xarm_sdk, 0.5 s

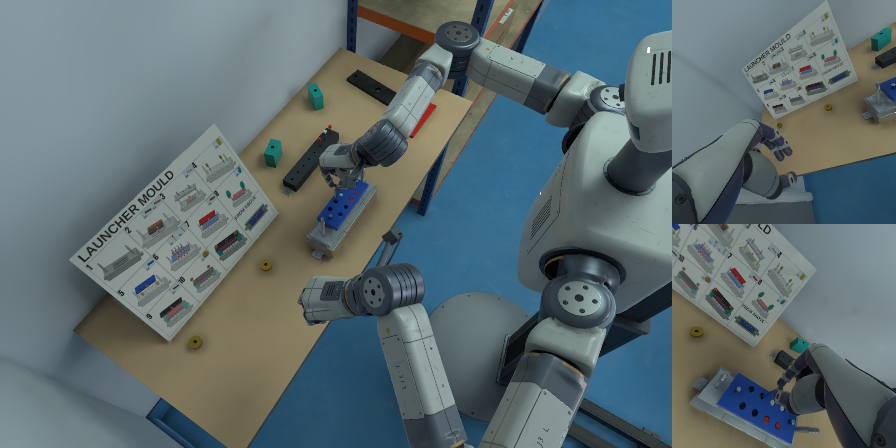R 564 3 167, 0 0 -100, 98 -17 0, 0, tips 15 37 125, 16 57 126, 6 44 66, -10 41 59, -21 41 54. L 449 320 243, -1 0 -100, -100 -9 1, 23, tips 14 -28 125, 24 -65 125, 6 -66 126, -10 -40 66, -22 -39 60. Base. Camera 324 591 1045, 19 -48 -86, -93 -37 0
right.set_servo_cartesian([563.6, 2.9, 166.7, -179.9, -0.2, 80.0])
right.set_gripper_position(0)
right.move_thumb(15.3, 36.5, 125.0)
right.move_index(15.8, 56.7, 126.3)
right.move_middle(6.4, 43.9, 66.0)
right.move_ring(-10.3, 41.2, 59.0)
right.move_little(-21.4, 40.6, 53.7)
left.set_servo_cartesian([449.4, 319.7, 243.4, 179.6, 0.1, -84.9])
left.set_gripper_position(201)
left.move_thumb(14.5, -27.8, 124.6)
left.move_index(23.7, -65.0, 125.0)
left.move_middle(5.9, -65.9, 125.7)
left.move_ring(-10.0, -39.9, 66.0)
left.move_little(-21.5, -39.1, 59.5)
base.move(0.0, 0.0, 0.0)

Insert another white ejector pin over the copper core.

right.set_servo_cartesian([563.0, 2.5, 150.3, -181.7, -0.8, 80.0])
right.set_gripper_position(3)
right.move_thumb(16.0, 45.0, 122.7)
right.move_index(17.1, 48.1, 123.7)
right.move_middle(6.3, 43.8, 65.8)
right.move_ring(-10.6, 41.5, 58.5)
right.move_little(-20.9, 40.5, 53.8)
left.set_servo_cartesian([449.8, 319.7, 243.3, 179.6, 0.1, -84.9])
left.set_gripper_position(203)
left.move_thumb(14.6, -27.3, 123.8)
left.move_index(23.8, -65.0, 125.0)
left.move_middle(5.9, -66.3, 124.9)
left.move_ring(-10.0, -39.9, 65.8)
left.move_little(-21.1, -39.2, 58.9)
base.move(0.1, 0.0, 0.0)
